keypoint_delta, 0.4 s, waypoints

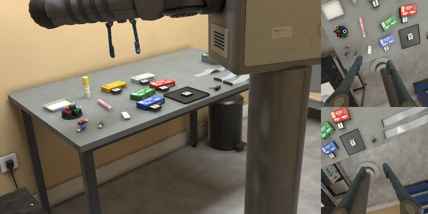R 263 287 1475, -2 100 3, 88 0 47, 55. L -147 302 1311, 3 99 11, 98 -5 22, 78. Camera 1284, -2 37 93, 100 6 0

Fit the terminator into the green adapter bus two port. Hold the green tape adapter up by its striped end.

R410614508491499508483500522 L494607573527483509528486598
